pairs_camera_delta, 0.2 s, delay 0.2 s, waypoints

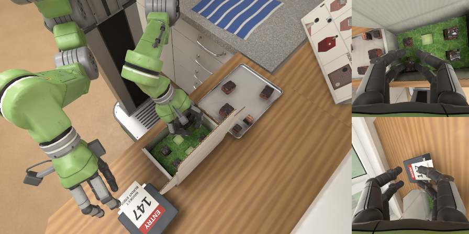R -150 176 437, 33 81 48, -35 -37 86, 32, tips 18 -24 146, 18 24 147, -18 24 147, -18 -24 147. L 42 26 621, 46 52 72, -80 60 7, 18, tips 18 17 146, 18 -17 147, -18 -19 147, -18 19 147. Base. Camera 652, -4 -42 -91

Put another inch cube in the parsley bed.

R: position x=+0 y=+0 z=+0 rotation rx=+0.2 ry=+0.2 rz=-0.1 grip=+1 thumb thumb_x=+0 thumb_y=+0 thumb_z=+1 index index_x=+0 index_y=+0 index_z=+0 middle middle_x=+0 middle_y=+0 middle_z=+0 ring ring_x=+0 ring_y=+0 ring_z=+0 | L: position x=+1 y=+1 z=+2 rotation rx=-0.4 ry=-0.5 rz=-0.4 grip=+1 thumb thumb_x=+0 thumb_y=+0 thumb_z=+0 index index_x=+0 index_y=+0 index_z=+0 middle middle_x=+0 middle_y=+7 middle_z=-2 ring ring_x=+0 ring_y=-6 ring_z=-2 | base forward=+0 left=+0 turn_left=+0.0
